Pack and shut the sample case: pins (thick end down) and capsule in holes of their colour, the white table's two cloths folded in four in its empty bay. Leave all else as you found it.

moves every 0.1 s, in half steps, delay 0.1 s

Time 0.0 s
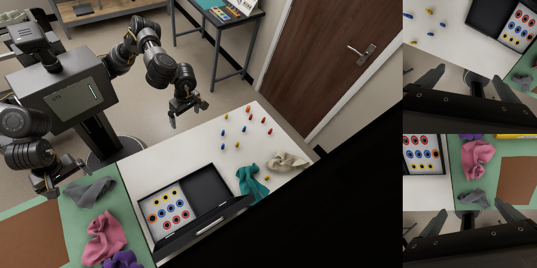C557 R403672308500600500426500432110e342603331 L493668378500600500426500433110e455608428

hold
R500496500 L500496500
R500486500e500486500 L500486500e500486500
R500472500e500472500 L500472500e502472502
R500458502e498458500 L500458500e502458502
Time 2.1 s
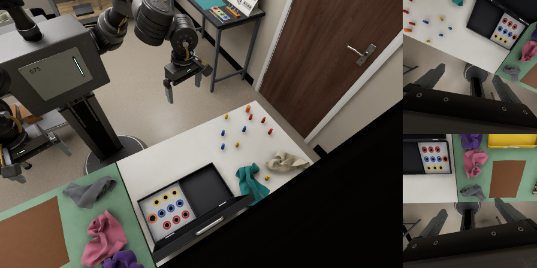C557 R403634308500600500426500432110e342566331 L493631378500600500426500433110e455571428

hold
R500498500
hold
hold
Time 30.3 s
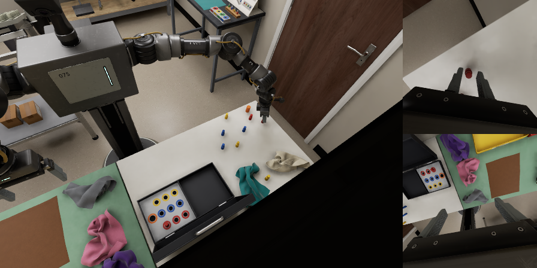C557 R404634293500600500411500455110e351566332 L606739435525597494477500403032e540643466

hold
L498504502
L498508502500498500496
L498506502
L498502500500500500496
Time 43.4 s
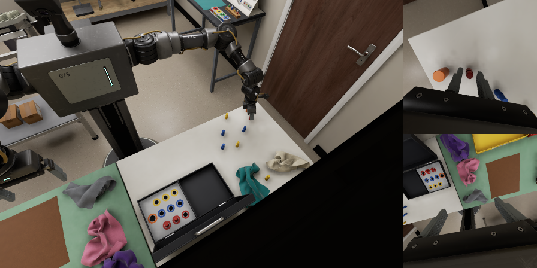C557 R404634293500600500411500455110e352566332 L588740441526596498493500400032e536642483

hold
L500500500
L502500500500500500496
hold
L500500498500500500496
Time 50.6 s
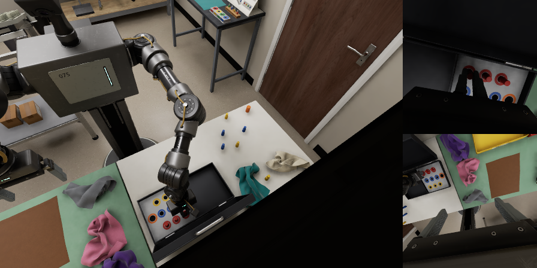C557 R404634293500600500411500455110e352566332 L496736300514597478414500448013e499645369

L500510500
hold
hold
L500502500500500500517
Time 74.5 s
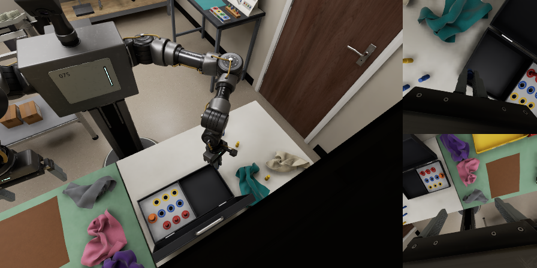C557 R404634293500600500411500455110e352566332 L527718346519597483431500428013e534635410

L415502428498514500497
L413502430498512502497e452500419
L412502432500512502497e446496418
L412498432500512500497
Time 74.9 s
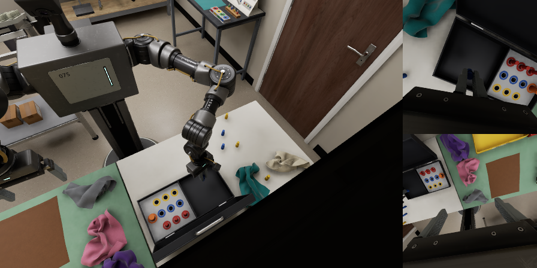C557 R404634293500600500411500455110e351566332 L508719330517597481424500435013e524635393

L412500434500512500497
L412502434498512500497
L412502434498512500497
L412500434500512500497
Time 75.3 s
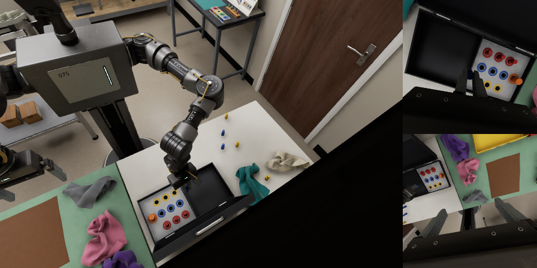C557 R404634293500600500411500455110e351565331 L491719316515597479419500441013e512636379

L410500433500512500497e418496435
L414504436500512500497
L427522446498510500497
L445540458498508500497
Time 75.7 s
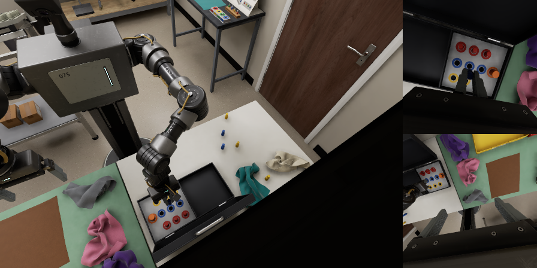C557 R404634293500600500411500455110e352566332 L474721303514597478415500448013e496637367

L471554478500504500506
L491554493
L500544500
L502528500
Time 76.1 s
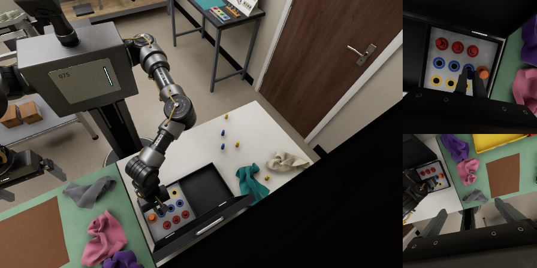C557 R404634293500600500411500455110e352566332 L470731300513597478414500449013e490644364

L500512500
hold
L500500502
hold
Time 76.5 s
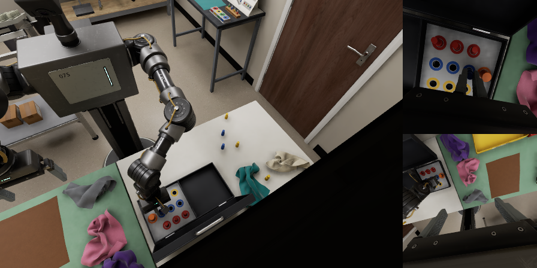C557 R404634293500600500411500455110e352566332 L470733300513597478414500450013e490645364

hold
L500504500
L500506500
L500510500
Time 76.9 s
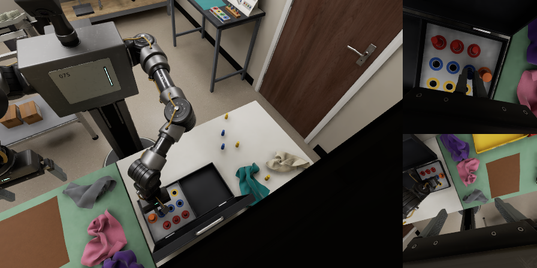C557 R404634293500600500411500455110e352566332 L470733300513597478414500449013e490646364

L500510500
L500510500
L500510500
L500512500
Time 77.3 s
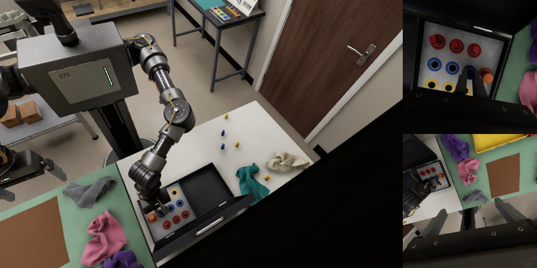C557 R404634293500600500411500455110e352566332 L470735300513597478414500449013e490647364

L500514502
L500512500
L500510500
hold
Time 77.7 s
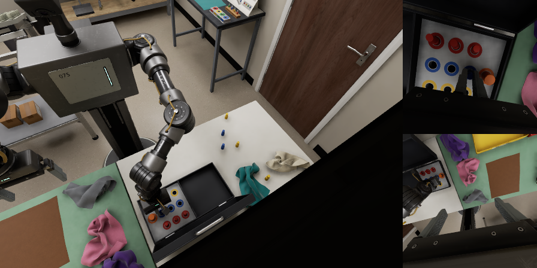C557 R404634293500600500411500455110e352566332 L470738300513597478414500449013e490649364

hold
hold
L500500502500500500515
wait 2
L500500500
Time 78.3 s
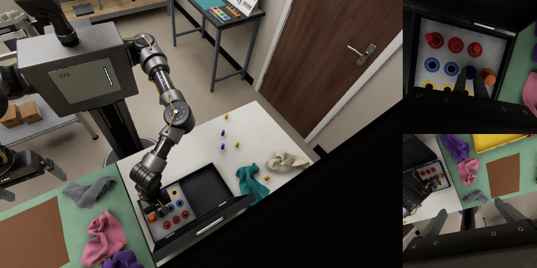C557 R404634293500600500411500455110e352566332 L470738301513597478414500450028e490649364

hold
hold
L500492500
L500482500
L500466500e502468498
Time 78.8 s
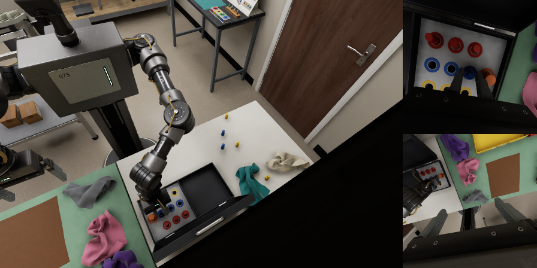C557 R404634293500600500411500455110e352566332 L470737300513597478414500450028e490648364

L502452502e506462499
L513438510
L527440524500496500500
L551452543502494500500
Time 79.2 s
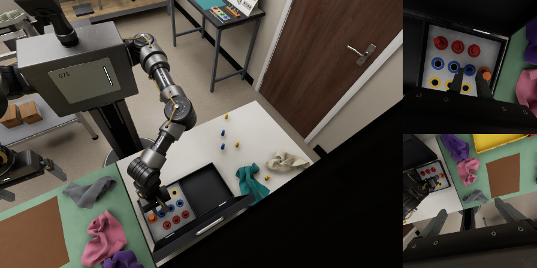C557 R404634293500600500411500455110e352566332 L472726302513597478414500449028e494640366

L568474562502490502503
L581488571502490502500
L583494574502490502500e580490565
L581498573504490501500e574490566
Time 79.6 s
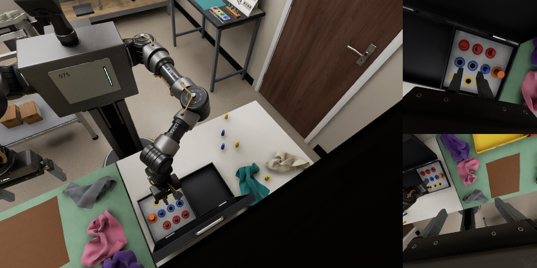C557 R404634293500600500411500455110e352566332 L487722316514597479418500443031e510638377

L579498573504488501500e568492568
L579498573504488501500e565498571
L581496573502488502500e561496575
L581498575502490502500e558498578
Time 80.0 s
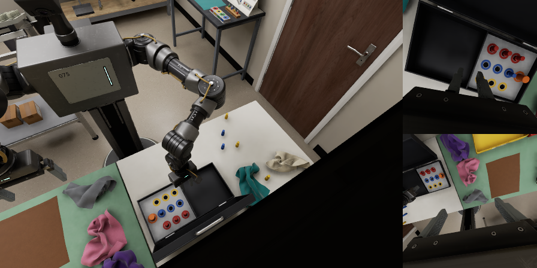C557 R404634293500600500411500455110e351566332 L503722330514597482422500437031e523637392

L578498577502488502503e552496580
L574498581504488503500
L570498582504488503500
L568498584502488500500
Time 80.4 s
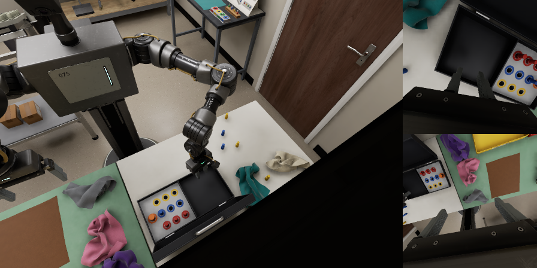C557 R404634293500600500411500455110e351566332 L516721344514598485427500432034e533636408

L565498585502488500500e531480583
L560500591502486502500e527478584
L554500592502486502500
L548502597504486503500
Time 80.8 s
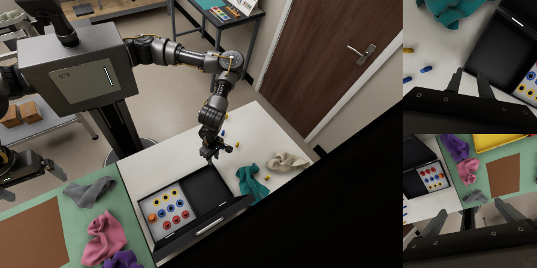C557 R404634293500600500411500455110e352566332 L531721364514598487434500425034e539634427

L543502601504486503500
L537502604502484502500
L530504605502484502500
L526504606502484502500
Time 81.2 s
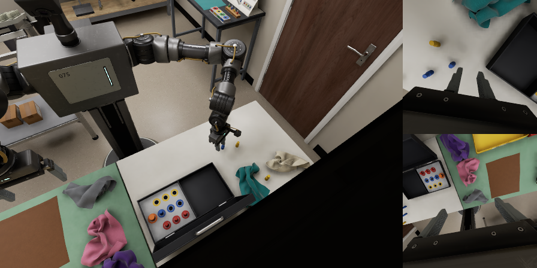C557 R404634293500600500411500455110e352566332 L538722384514599490443500418034e542635447

L524506606504484503500
L524512604504484503500
L522522596502486502500
L516544575502488502500
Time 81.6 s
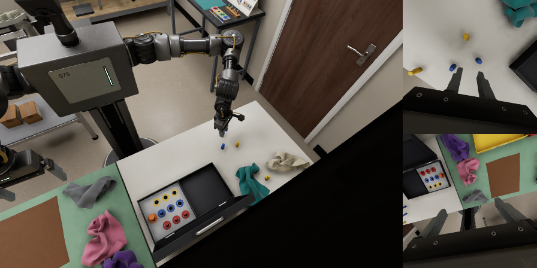C557 R404634293500600500411500455110e352566332 L543724405513599493452500412034e540638467

L508562543
L504566519
L501556504
L500540500500500500500e504504488
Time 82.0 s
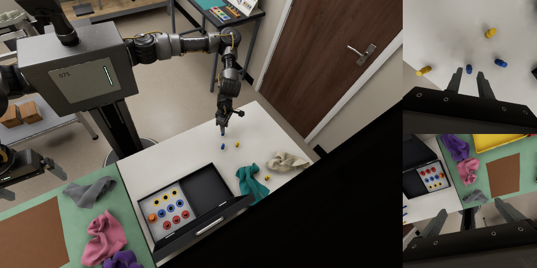C557 R404634293500600500411500455110e352566332 L544736411513599494454500411034e540642470

L500526500
L500512500
hold
hold
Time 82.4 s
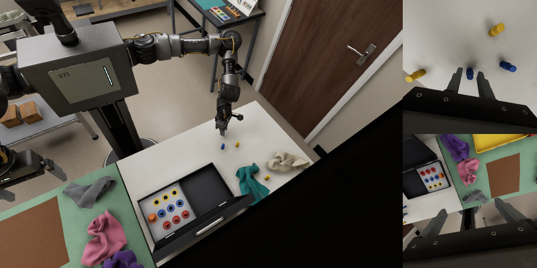C557 R404634293500600500411500455110e351566332 L544740411513599494454500411034e540642468

hold
hold
L498500500
L498500500
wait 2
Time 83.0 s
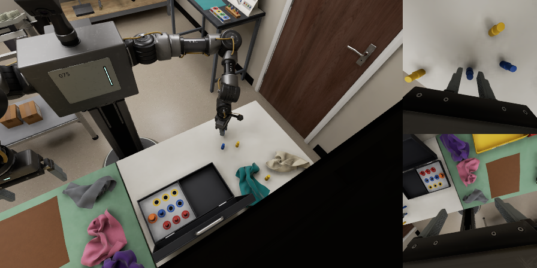C557 R404634293500600500411500455110e352566332 L544740411513599494454500411034e540642468

L500498498500500500496
hold
hold
L498500500500500500496
hold
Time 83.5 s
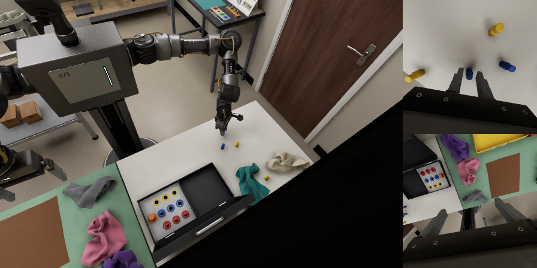C557 R404634293500600500411500455110e352566332 L544740411513599494454500411026e540642468

L500500500500500500496
hold
L500500502500500500496
hold
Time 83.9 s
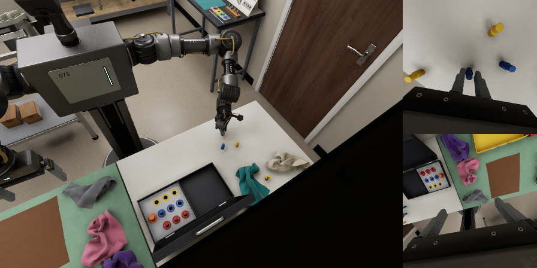C557 R404634293500600500411500455110e352566332 L544740411513599494454500411018e540642468

L500500500500500500496
hold
L500500500500500500496
hold
L498500500500500500497
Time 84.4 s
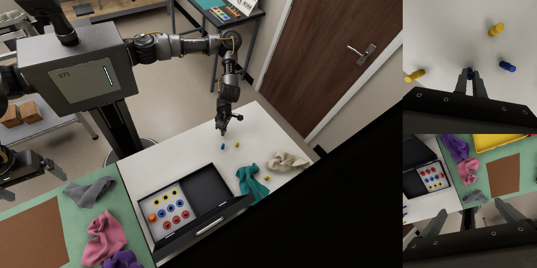C557 R404634293500600500411500455110e352566332 L544740411513599494454500411013e540642468

L498494500500500500497
L500486500500500500497
L500472500500500500506
L500458500
L498442498
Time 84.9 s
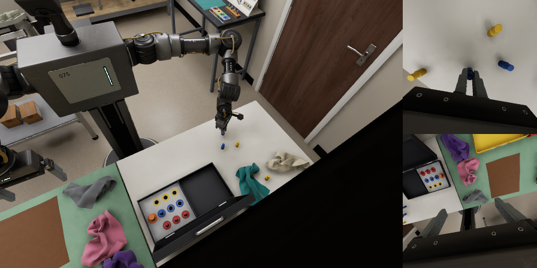C557 R404634293500600500411500455110e352566332 L544735411512599494454500411013e540641470

L499428494
L493422475500504500500
L487432446500508500500
L481452417502512500500
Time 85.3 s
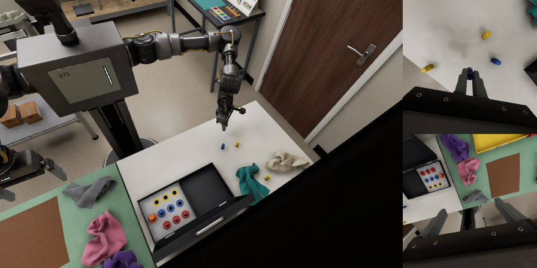C557 R404634293500600500411500455110e352566332 L543721406512599493452500412013e540637468

L477478398502514500500e514472397
L474494390500516500500e509468390
L474500392498516500500e500468391
L472500395500516500500e496482395
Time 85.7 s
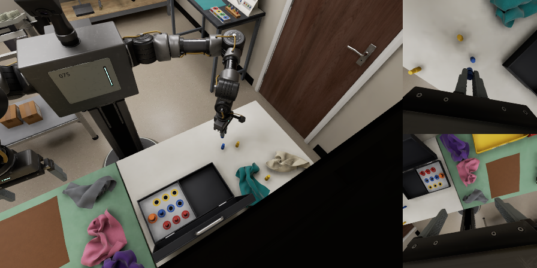C557 R404634293500600500411500455110e352566332 L538718385511599492443500418013e542631446

L467500397500516500500e490488396
L459500396500516500500
L455500399498516500500
L449500400498516500500
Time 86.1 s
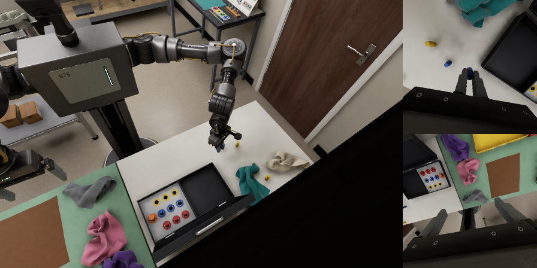C557 R404634293500600500411500455110e352566332 L532718367511599492436500424013e539630425

L444500408500514500500
L440500409500514500500
L435500413500514500500
L431500414498514500500e453496411
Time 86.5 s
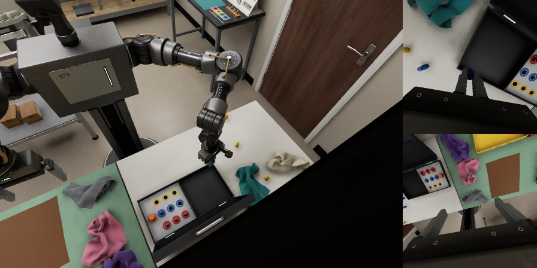C557 R404634293500600500411500455110e352566332 L521718348510599491428500431013e532630406

L426500417498514500500e449494414
L424502421498514500500
L420502423500512500500
L421500425500512500500
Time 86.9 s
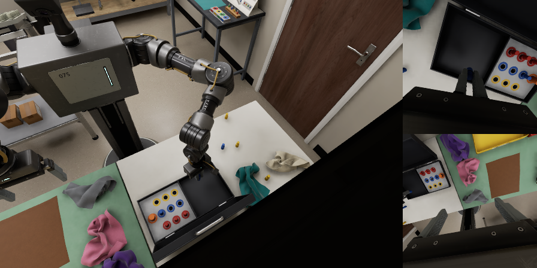C557 R404634293500600500411500455110e352566332 L506719331509599489422500438013e521630389

L421500425500512500500
L421502425498512500500e425502427
L421502425498512500500e420502431
L428514432498512500500e423512439
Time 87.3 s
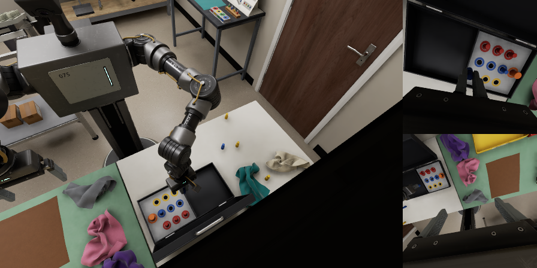C557 R404634293500600500411500455110e352566332 L488719314508599488416500445013e506631374

L441534446500510500500e432524451
L462550465500506500500e456540466
L484554482e476546483
L499546496
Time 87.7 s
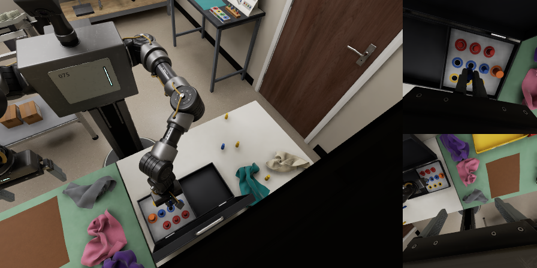C557 R404634293500600500411500455110e351566332 L479726306507599489414500449013e495637367

L502536502
L500518502
hold
L500502500
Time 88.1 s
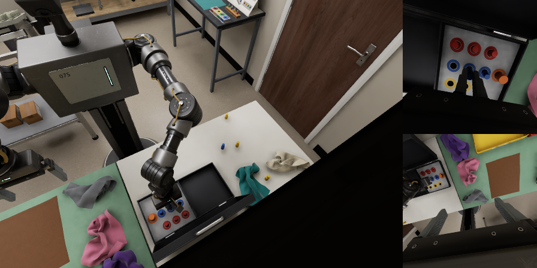C557 R404634293500600500411500455110e352566332 L479733306507599488414500449013e495641367

hold
hold
hold
hold
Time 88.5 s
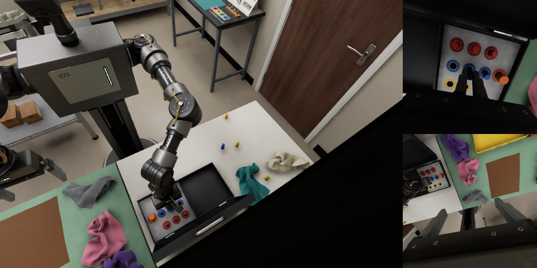C557 R404634293500600500411500455110e352566332 L479733306507599488414500449013e495641367

L500502500
L500506500
L500510500
L500510500
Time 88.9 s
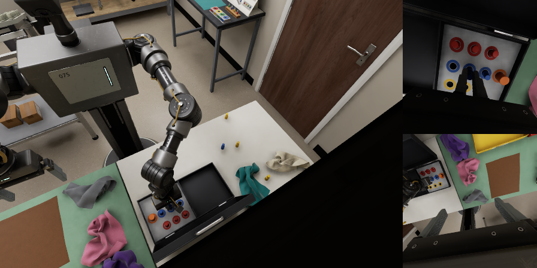C557 R404634293500600500411500455110e352566332 L479734306507599488414500449013e495642367

L500510500
L500512500
L500514500
L500514500
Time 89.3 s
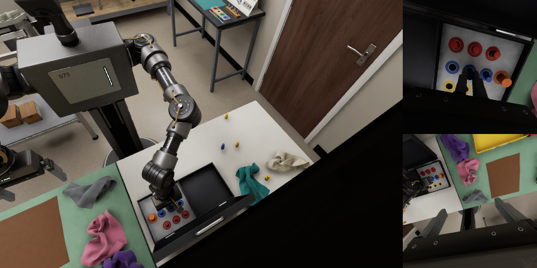C557 R404634293500600500411500455110e352566332 L480737306507599488414500449013e495644366

L500512500
L500508500
L500504500
hold
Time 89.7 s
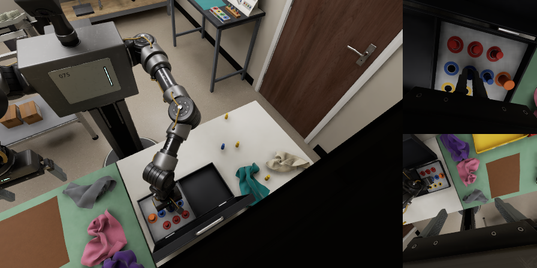C557 R404634293500600500411500455110e352566332 L480738306507599488414500449013e494645366

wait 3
L500502500500500500515
hold
hold
L500500500
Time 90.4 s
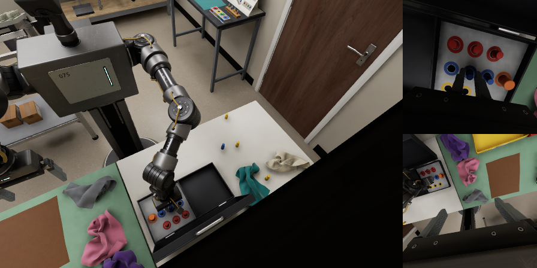C557 R404634293500600500411500455110e352566332 L480738306507599488414500449028e494645366

hold
hold
L500490500
L500480500
L500466500
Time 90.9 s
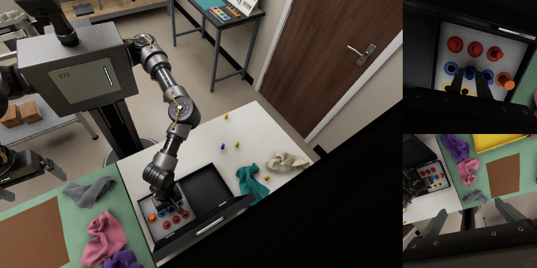C557 R404634293500600500411500455110e352566332 L480737306507599488414500449028e494644366

L502454502
L510442513
L527436526500496500500
L548452547500494500500e557458540
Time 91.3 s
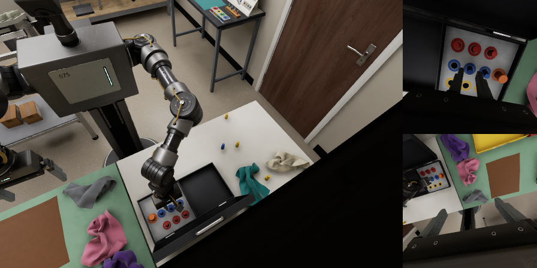C557 R404634293500600500411500455110e352566332 L481727307507599488414500449028e499637369

L568472564500490500503
L579490575502490500500
L578496577502490502504
L578496577500490500500
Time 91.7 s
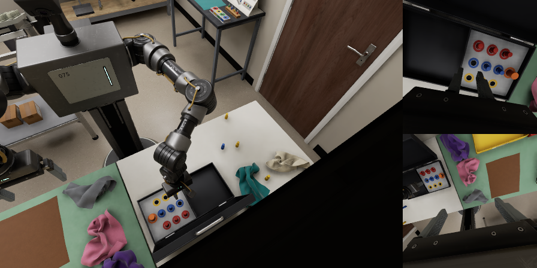C557 R404634293500600500411500455110e351566332 L494722320508599489417500444032e514634382

L576496577500488500500
L576496579500488500500e560490579
L576496581500488500500
L574496583500488500500
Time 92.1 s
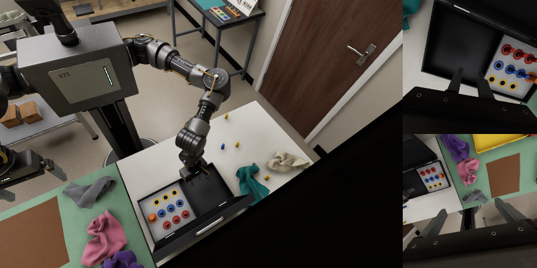C557 R404634293500600500411500455110e352566332 L511721338509599489422500437032e527632398

L570498582502488500503
L567500586502488500500
L563500587500488500500
L559502591500486500500e534500593
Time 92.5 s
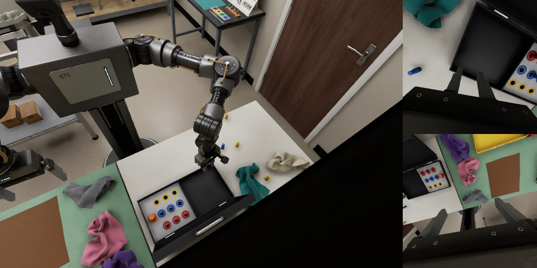C557 R404634293500600500411500455110e352566332 L525721355510599490428500431035e536633416

L556502594500486500500e528496595
L552504596500486500500
L548508597500486500500
L548512597502484500500
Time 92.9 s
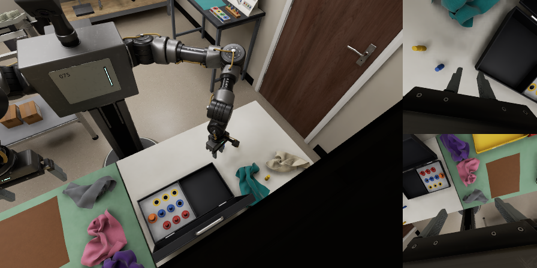C557 R404634293500600500411500455110e352566332 L535722371510599490434500425035e541633436

L542522590502486500500
L531544569500490500500
L518564543500494500500
L508566519
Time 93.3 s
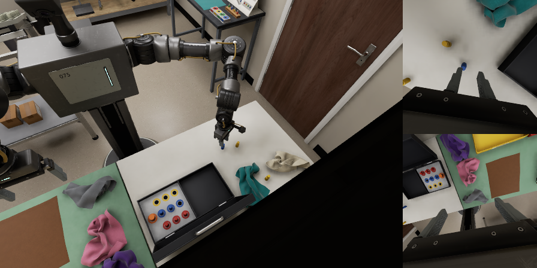C557 R404634293500600500411500455110e352566332 L542730388511599491441499419035e542638449

L503558504
L500542498
L500528500e499506490
hold
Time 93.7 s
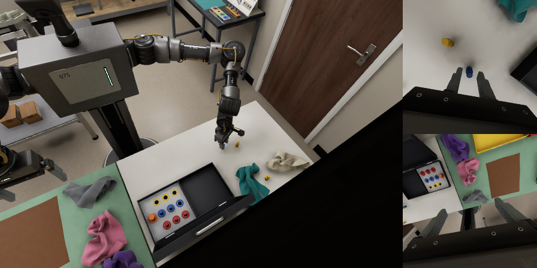C557 R404634293500600500411500455110e352566332 L543739389511599492441500419035e542642447

L500504500
L498500500
hold
hold
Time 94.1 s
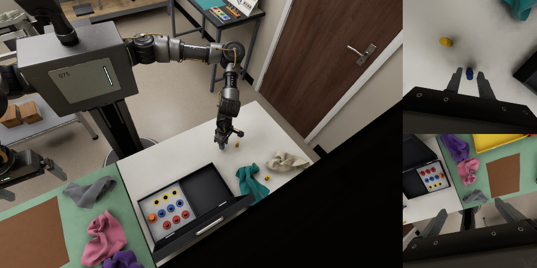C557 R404634293500600500411500455110e351566332 L543740389511599492441500419035e542642447

L500500500500500500496
hold
hold
L500498500500500500496
